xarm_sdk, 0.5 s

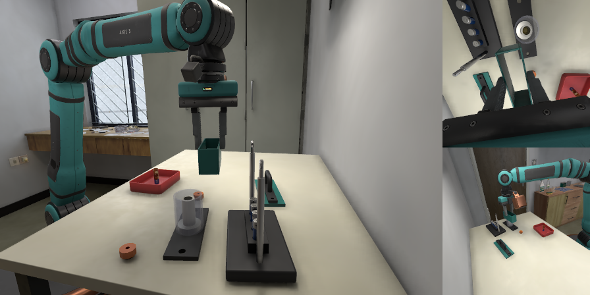R 770 -145 999, 0 1 -100, -94 -33 0, 38. Camera 961 -565 1090, -36 91 -22, 93 36 -2
arm.set_servo_cartesian([770.5, -145.3, 999.2, -179.9, 0.4, -70.8])
arm.set_gripper_position(294)

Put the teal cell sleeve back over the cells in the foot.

arm.set_servo_cartesian([843.8, -232.3, 980.2, -180.0, 0.1, -70.8])
arm.set_gripper_position(264)
